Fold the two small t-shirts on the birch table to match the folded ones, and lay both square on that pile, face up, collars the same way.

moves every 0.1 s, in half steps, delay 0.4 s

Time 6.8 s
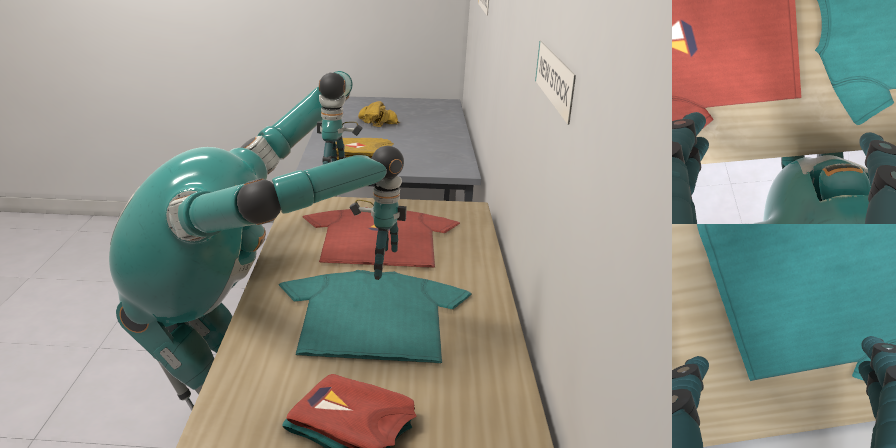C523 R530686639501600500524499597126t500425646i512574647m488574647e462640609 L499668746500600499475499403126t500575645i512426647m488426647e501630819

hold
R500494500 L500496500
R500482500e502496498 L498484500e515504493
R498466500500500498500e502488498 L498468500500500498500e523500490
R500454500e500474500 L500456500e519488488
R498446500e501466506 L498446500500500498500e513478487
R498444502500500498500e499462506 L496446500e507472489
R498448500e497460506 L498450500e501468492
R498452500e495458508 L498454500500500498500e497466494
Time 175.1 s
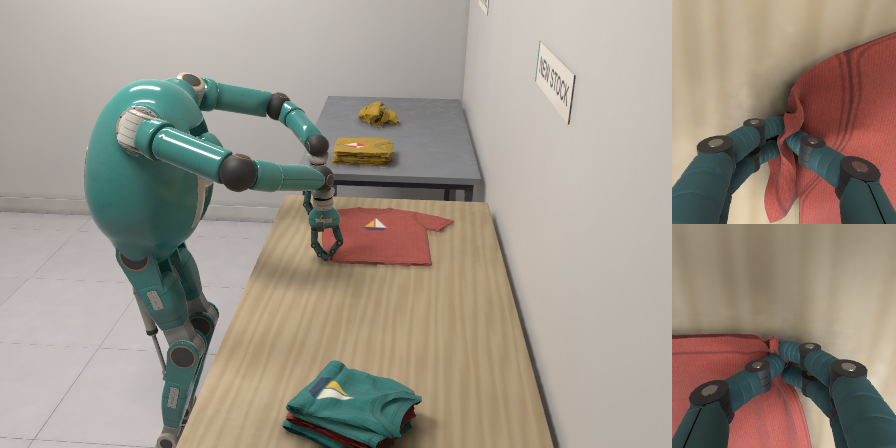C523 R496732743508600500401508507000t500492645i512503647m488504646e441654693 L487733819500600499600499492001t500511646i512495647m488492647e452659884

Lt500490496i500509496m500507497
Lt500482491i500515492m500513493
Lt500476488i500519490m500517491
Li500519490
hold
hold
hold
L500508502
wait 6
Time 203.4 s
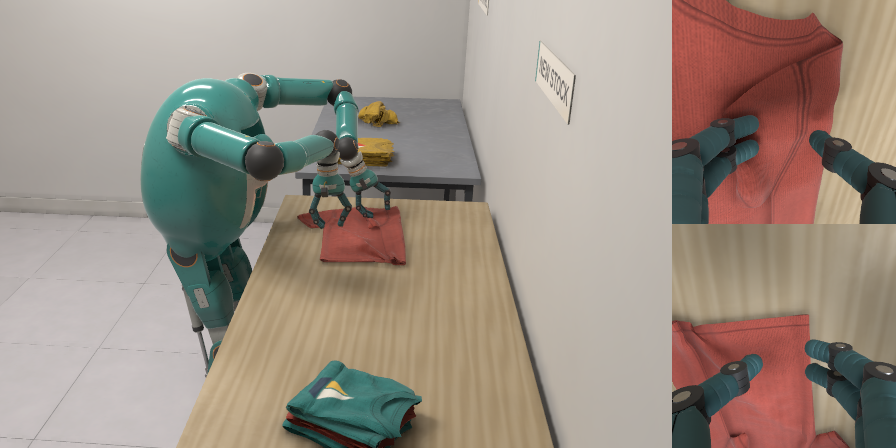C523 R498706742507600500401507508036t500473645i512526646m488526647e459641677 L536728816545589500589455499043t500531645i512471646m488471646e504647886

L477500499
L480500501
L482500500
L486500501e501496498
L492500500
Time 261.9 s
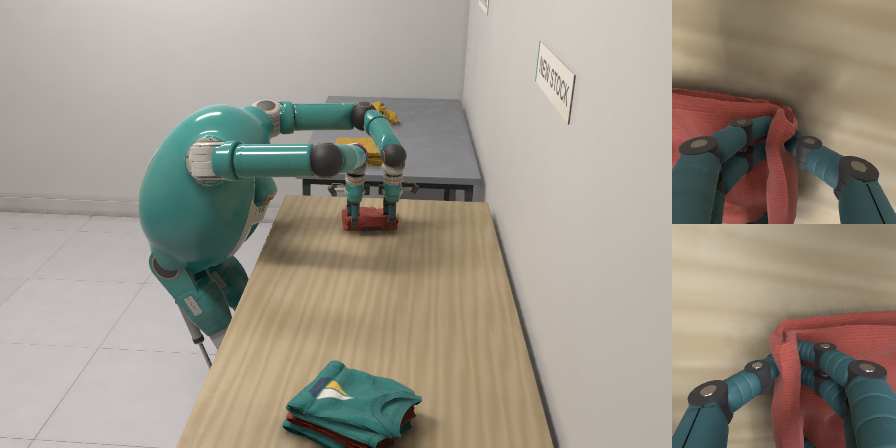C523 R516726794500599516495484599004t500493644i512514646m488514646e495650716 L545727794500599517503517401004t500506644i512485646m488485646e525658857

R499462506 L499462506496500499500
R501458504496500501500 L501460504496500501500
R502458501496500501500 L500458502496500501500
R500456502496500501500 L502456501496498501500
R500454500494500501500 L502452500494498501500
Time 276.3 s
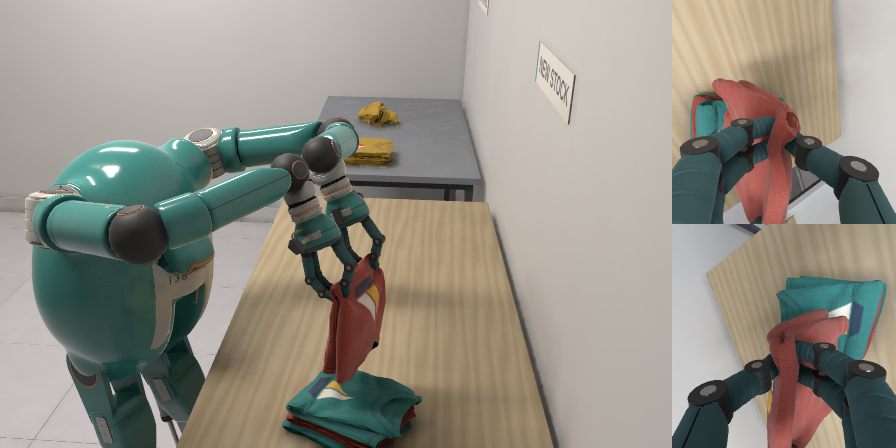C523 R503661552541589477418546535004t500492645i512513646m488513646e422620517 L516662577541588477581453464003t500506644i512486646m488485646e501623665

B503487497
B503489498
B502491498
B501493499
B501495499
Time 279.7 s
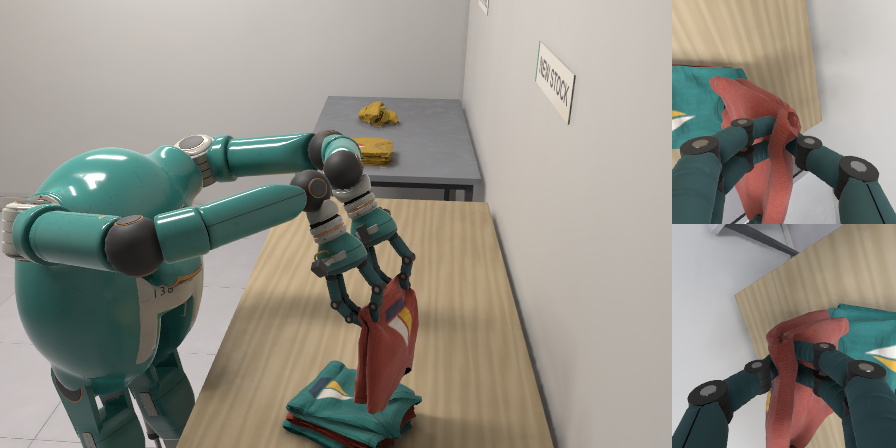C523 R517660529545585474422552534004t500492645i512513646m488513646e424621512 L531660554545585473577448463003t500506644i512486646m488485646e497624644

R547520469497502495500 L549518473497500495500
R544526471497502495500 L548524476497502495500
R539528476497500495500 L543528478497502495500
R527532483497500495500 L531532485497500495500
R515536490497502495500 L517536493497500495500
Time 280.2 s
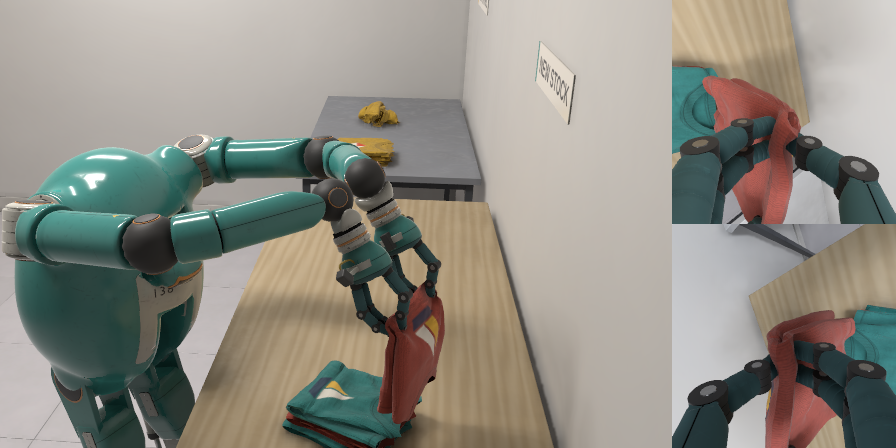C523 R528661523548583471424556534004t500492645i512513646m488513646e430623518 L543661548548583472575444465003t500506644i512486646m488485646e495625636

R504546495497502495500 L506546499499502494500
R496552500499502494500 L498554505499500494500
R490544503499500494500 L493542508497500495500
R485524506497500495500 L488526511497500495500
R475510512497502495500 L477512517
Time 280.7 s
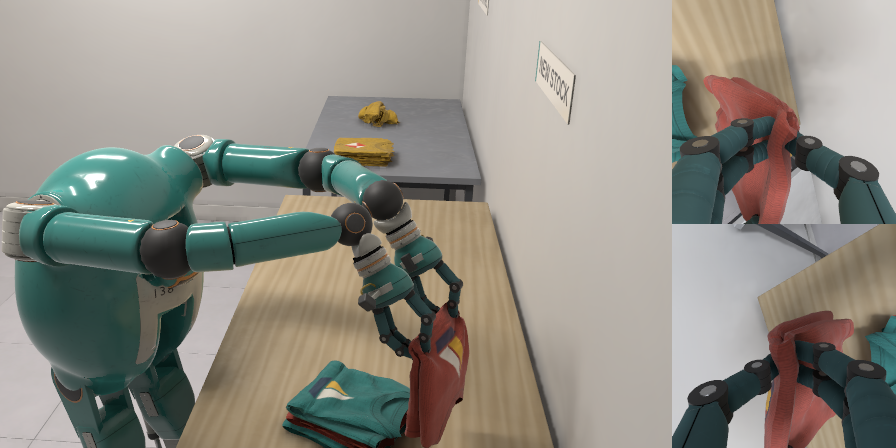C523 R537670518551580469427560532004t500492645i512513646m488513646e434630523 L552670543552580469572440466003t500507644i512486646m488485646e493632630

R466506517 L469508522498500497500
R460504522499502498500 L463502525
R458502523499500498500 L458504528499502498500
R458502523500500496500 L459504530499502498500
R458502523 L461504529499500498500
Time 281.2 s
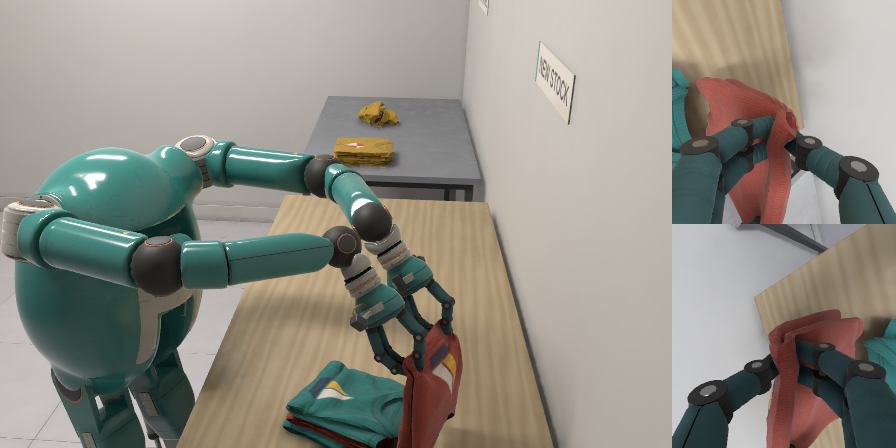C523 R533678520555577467429564531004t500492645i512513646m488513646e429633516 L548678545555577468570436467003t500507644i512486646m488486646e497635638

R462502521499502498500 L463502525501500497500
R465502519499502498500 L467504523501500497500
R469506515498500497500 L472508520499500498500
R474508515 L474510519499500498500
R477508513499500498500 L476510515499500498500
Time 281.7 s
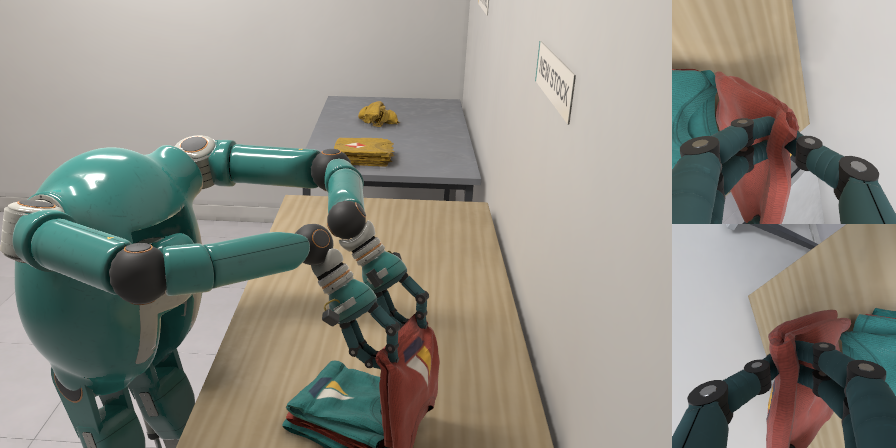C523 R522678527557575466431566530004t500492645i512513646m488513646e424632509 L537678552557575466568434468003t500507644i512486646m488486646e499635648

R477508513499502498500 L478508514499500498500
R479510512499502498500 L480510513501500497500
R483508510499500498500 L483510511501500497500
R489506504 L490506508499500498500
hold
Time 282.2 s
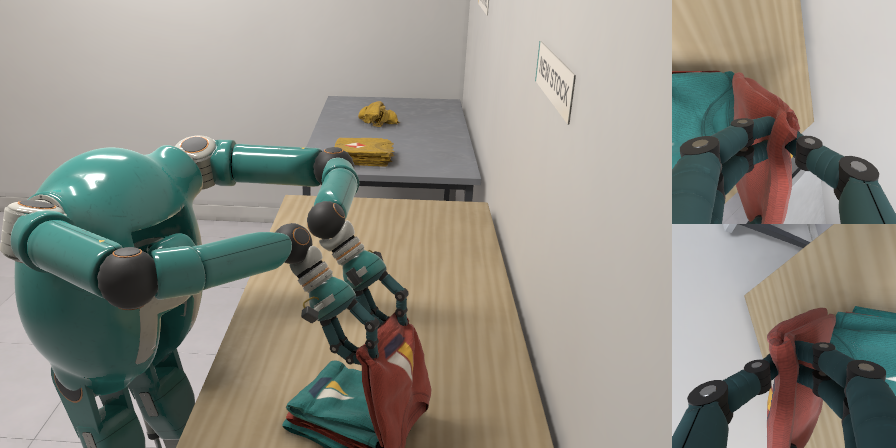C523 R515680531559573465433568529004t500492645i512512646m488513646e421633506 L529680556558573465566432469003t500507644i512486646m488486646e500637652

hold
hold
hold
hold
hold
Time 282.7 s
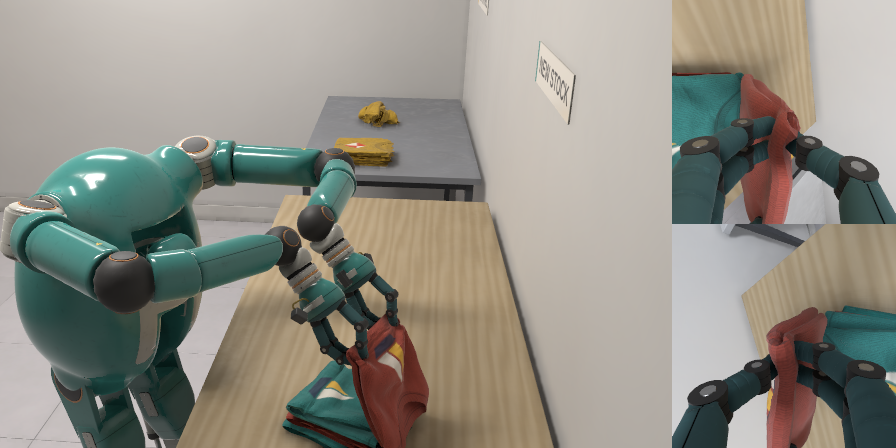C523 R512682533559572465433569529004t500492645i512512646m488513646e420634505 L526682558560572465565431469003t500507644i512486646m488486646e501638654

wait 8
R495504503499500498500 L496504505
R490510506 L490510508499500498500
R485514506499500498500 L487514510e501502506
R484516509499500498500 L485516510e501502506
R483518510 L483518511499500498500e501506506
R479520512499500498500 L480522513
R477522513e496506497 L478522514499500498500
R477524513499500498500e497506499 L478522514498500497500
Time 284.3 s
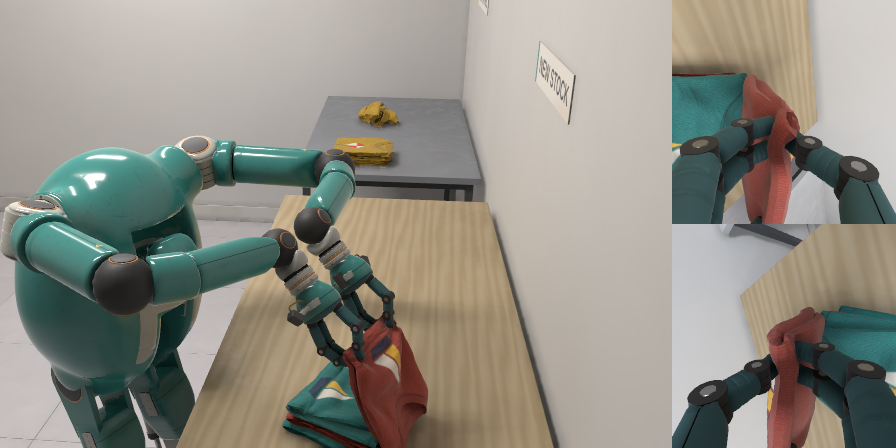C523 R509684534560572464434570529004t500492645i512512646m488513646e420635504 L524684559560571464565430470003t500507644i512486646m488486646e501638655

R476524514497500499500 L476524515
R475528516499500498500 L475528516
R475526516 L475526516
R474526515 L475526516
R474526515 L475526516
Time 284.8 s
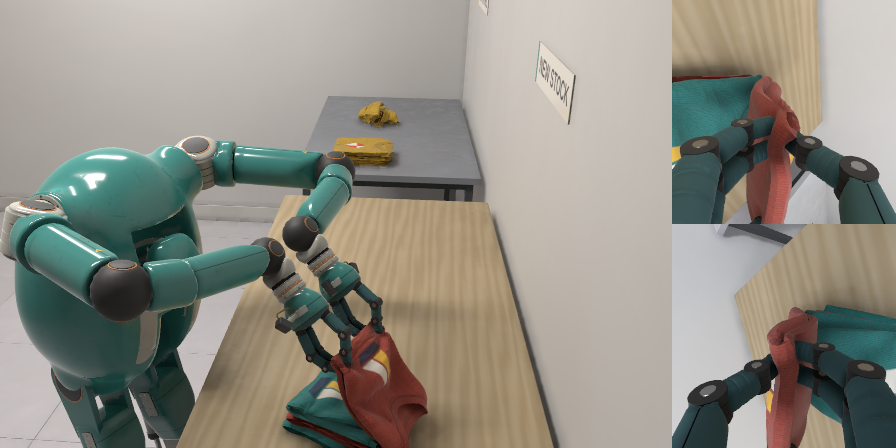C523 R504689537561570464435571528004t500492645i512512646m488513646e419637504 L519689562561570463563429470003t500507644i512486646m488486646e501641657

R476526514 L476526515
R476526514 L476526514
R476526514 L477524513
R477522513 L477522513
R479520512 L480522513
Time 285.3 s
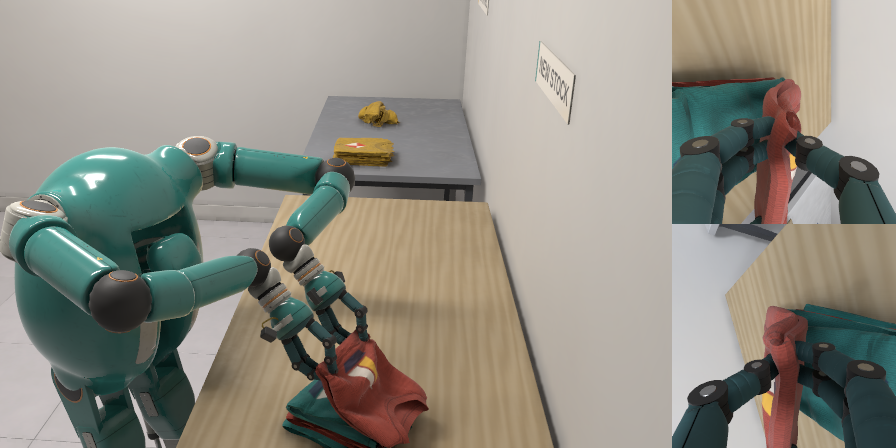C523 R497697542562570464436571528004t500492645i512512646m488513646e418642503 L511696567562570463563428471003t500507644i512486646m488486646e501646659

R481518511 L482520512
R483518510 L483516511
R484516509 L484514509
R488512507e504502503 L488512507
R493506504 L493508504e501498497
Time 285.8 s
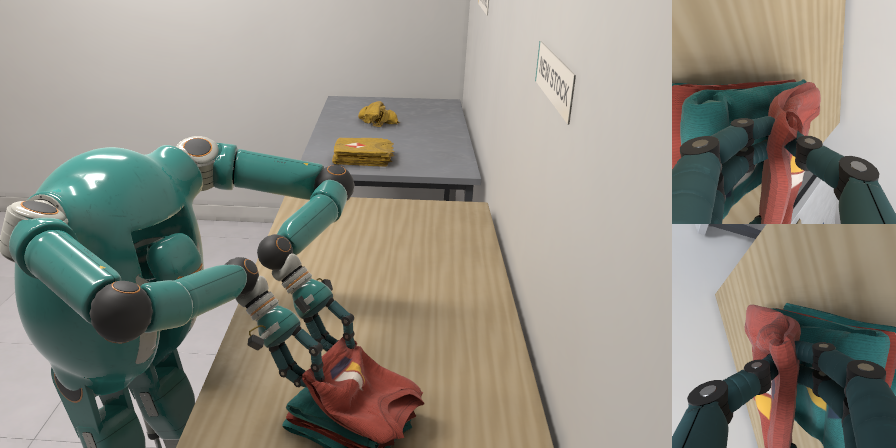C523 R491702545562570464436571528004t500492645i512512646m488513646e418646503 L506702570561570463563429471003t500507644i512486646m488486646e500650660

hold
L501498502
hold
hold
L500500500
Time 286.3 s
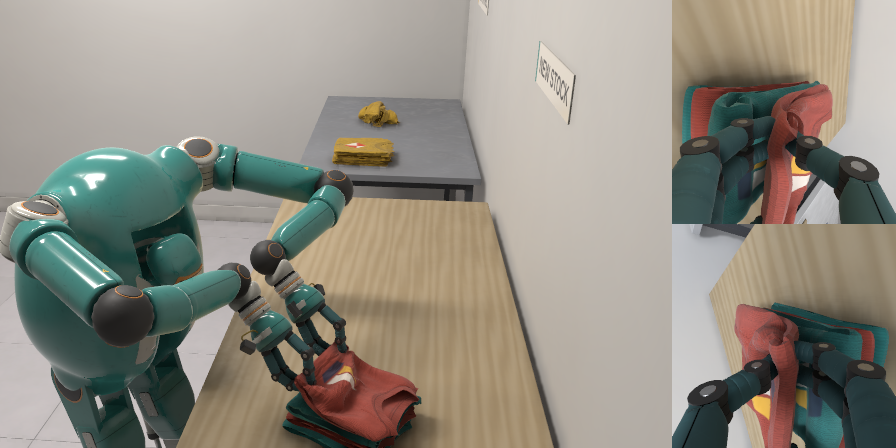C523 R488706547562570464436571528004t500492645i512512646m488513646e418648504 L502706572562570463564429471003t500507644i512486646m488486646e500652660

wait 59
R497504502 L497502504
R493506504 L496506505
R493508504 L494508506
R495506503 L493506504
R497504502
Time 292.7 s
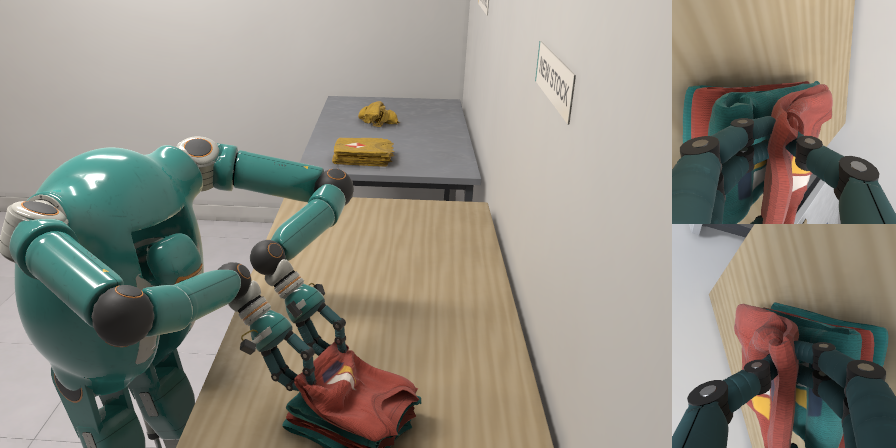C523 R488706547562570464436571528004t500492645i512512646m488513646e418648504 L502706572562570463564429471003t500507644i512486646m488486646e500652660

hold
hold
L501500502
Lm500517493
R499498498t500509494i500493497m500492497 L501498502t500492495i500508497m500509496
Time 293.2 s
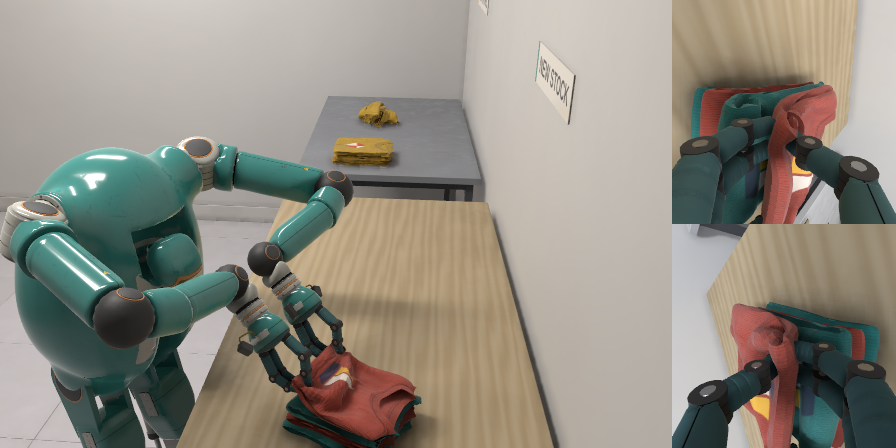C523 R486707548562570464436571528004t500492645i512512646m488513646e418649504 L501707573562570463564429471003t500507644i512486646m488486646e500653660

R501496497501500502500t500489499i500509500m500509500 L502496499501500502500t500512500i500492500m500493499
R502496499502500503500t500475501i500520501m500520501 L502496499502500503500t500525501i500481501m500482500
R502496499502500503500t500474501i500522501m500522501 L503496501502500503500t500525501i500479501m500480501
R503496501502500503500m500515500 L502496499502500503500t500520501m500485501
R503496501502500503500t500493500i500507500m500506500 Lt500508500i500494500m500494500
R502498499502500503500t500499500i500502500 L501498497502500503500
R502498499 L502496499
R503496501502500503500 L502496499502500503500
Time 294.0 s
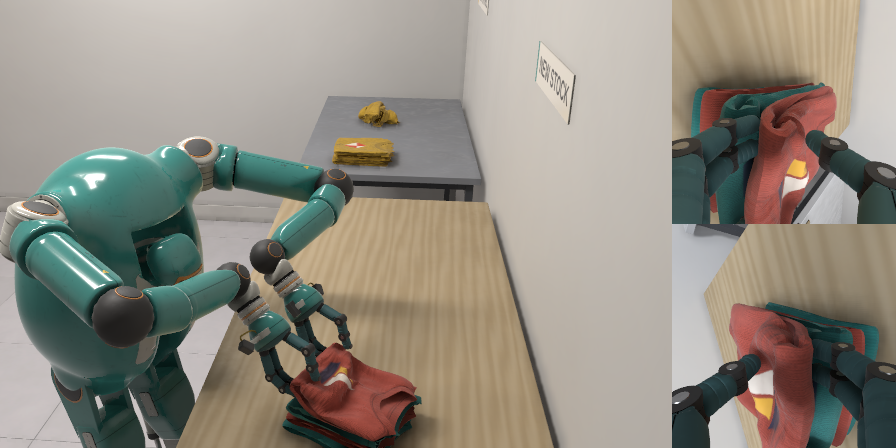C523 R487707548560572464434570529046t500468646i512531646m488531647e418648504 L501706573560572464565430470044t500530645i512469647m488469647e500652660

L502498499
R502496499502500503500 L502496499502500503500
R502498499 L502498499
R502496499501500502500 L502498499501500502500
R503498501502500503500 L502498499502500503500
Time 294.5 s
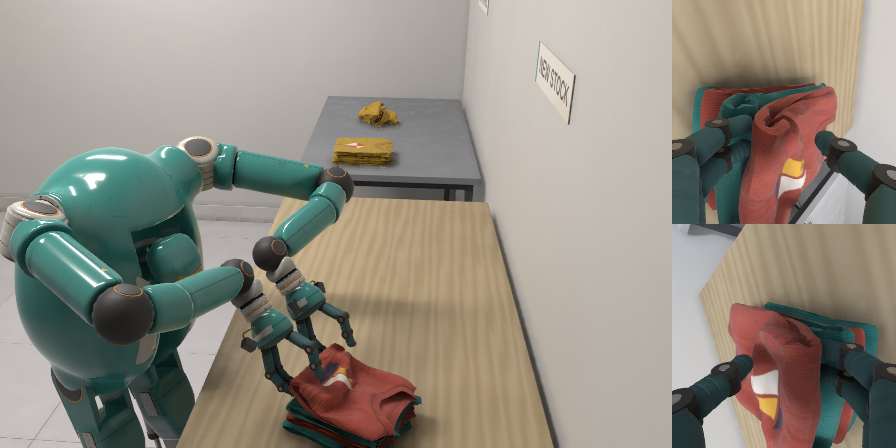C523 R487706548558574466432567530053t500465646i512534646m488534647e418647504 L502706573558574466567433469052t500535646i512466647m488466647e500651660

R503496498502500503500 L502496499502500503500
R500498500502500503500 L502498499502500503500
R491498505503500505500 L493498504503500505500
R483498510504500507500 L483498510504500507500
R477498513505500509500 L477498513505500509500
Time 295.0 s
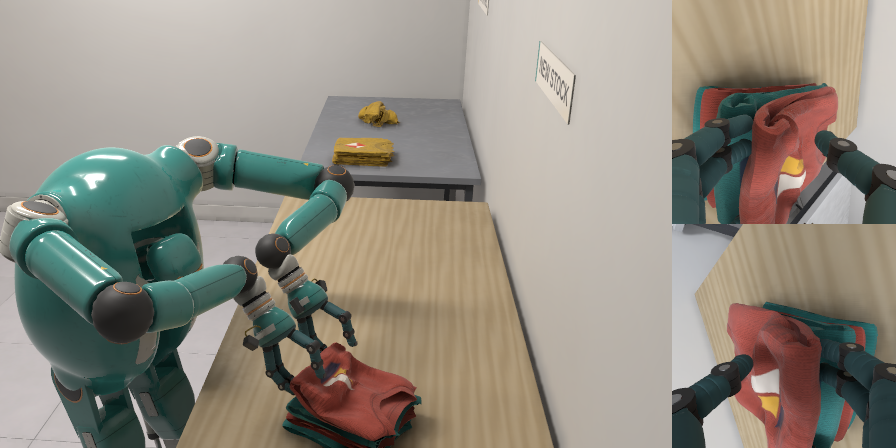C523 R488705548556576467430565531053t500465646i512534646m488534647e418646504 L502705573556576467569435468052t500535646i512466647m488466647e501650660

R477498513506500510500 L476498514506500510500
R476498514506500510500 L476498514506500510500
R474498515506500510500 L476498514506500510500
R471494514504500507500 L472494516504500507500
R471486514503500505500 L469486515502500503500
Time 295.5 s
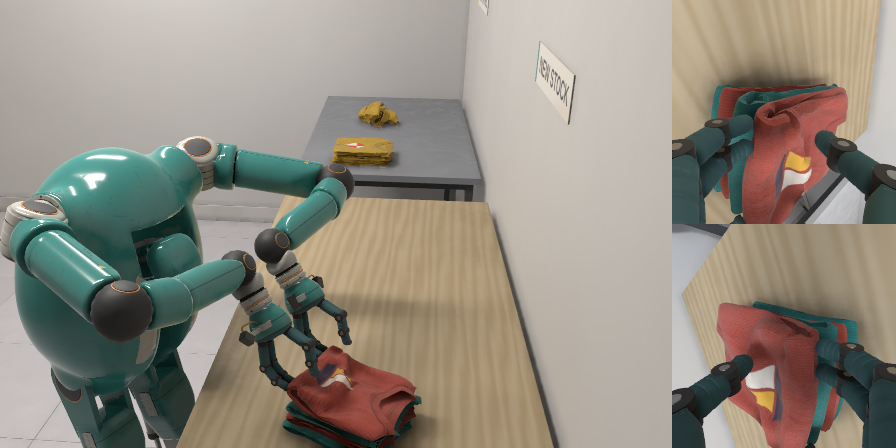C523 R484705550551581469426559533053t500465646i512534646m488534647e418645504 L498705575551581470573441465052t500535646i512466647m488466647e501649660

R474476515e503480501 L473478513502500503500e502482499
R481470511500500504500 L481470511502500503500
R491470505502500508500 L491468505504498507500
R499470503506500510500 L497470499506500510500
R502470499507500512500 L502472499507500512500
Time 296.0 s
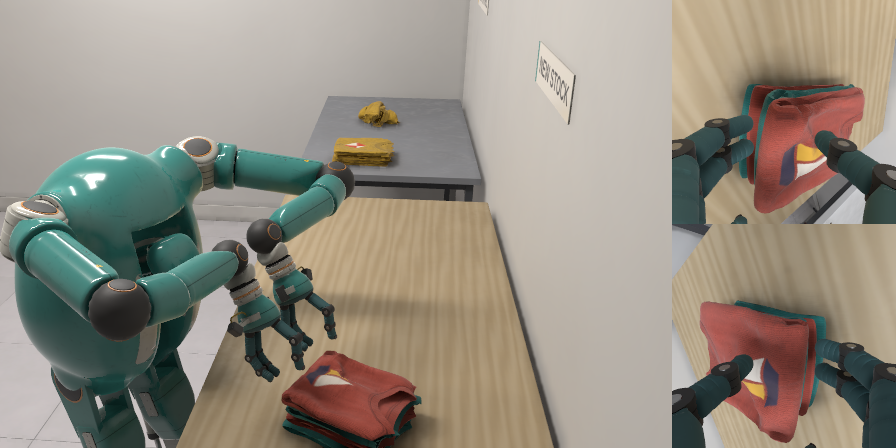C523 R476702554545585473422552535053t500465646i512534646m488534647e418644503 L491703579545585472576447463052t500535646i512466647m488466647e501648661

R502470499507500512500 L502470499507500512500
R502472499507500512500 L502472499507500512500
R503472498507500512500 L502472499507500512500
R503474498506500510500 L503472498506498510500
R502474499505500509500 L503474498506500510500
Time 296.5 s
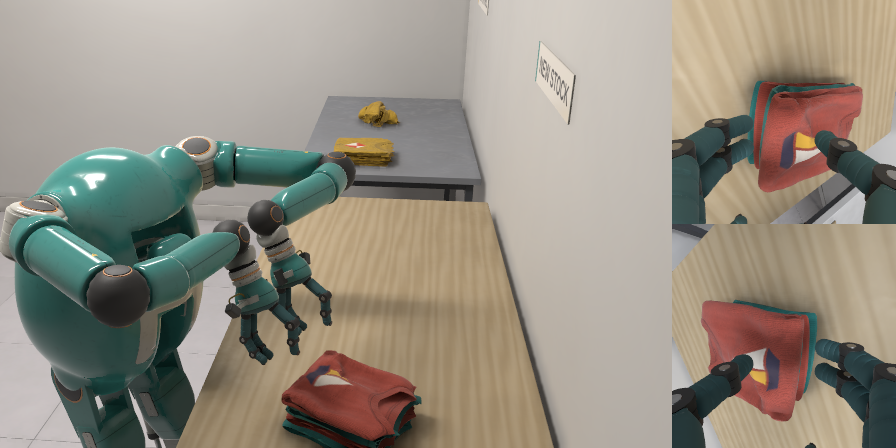C523 R474693555537590477418543537053t500465646i512534646m488534647e418637503 L489693580537590477581456461052t500535646i512466647m488466647e501641661

R502476499505500509500 L502478499505500509500
R502478499505500509500 L503480501504500507500
R502488499 L502486499503500505500
hold
R500500500
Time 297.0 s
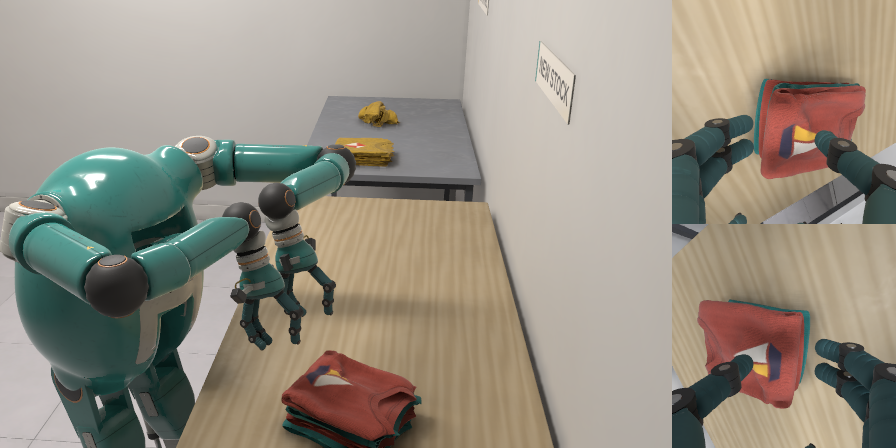C523 R475687555529594481414534539053t500465646i512534646m488534647e418634503 L489687580528594482585466459052t500535646i512466647m488466647e501637660

hold
hold
hold
hold
hold
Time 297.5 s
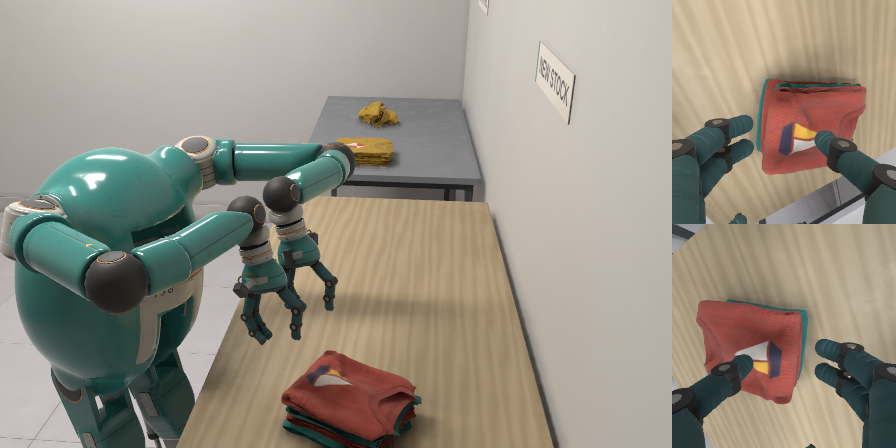C523 R475685555526595483413530540053t500465646i512534646m488534647e418632503 L489685580526595483586470458052t500535646i512466647m488466647e501636659

hold
hold
hold
hold
hold
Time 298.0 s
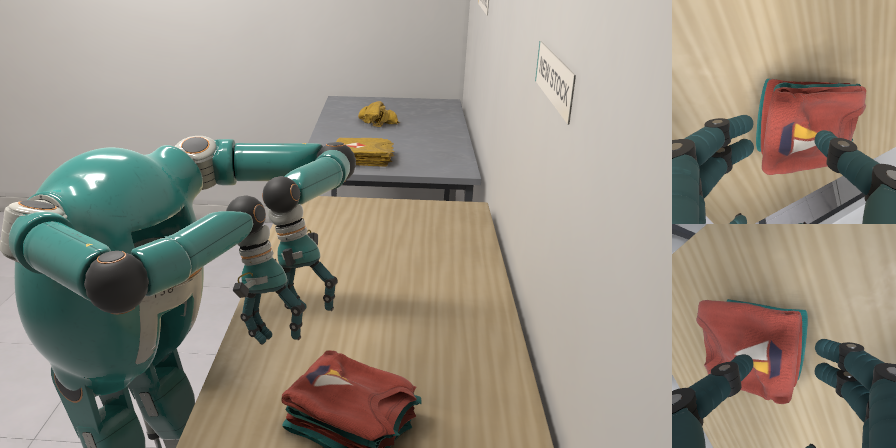C523 R475685555526595483413531540053t500465646i512534646m488534647e418632503 L489685580526595483586470458052t500535646i512466647m488466647e501636659

hold
hold
hold
hold
hold
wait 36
done
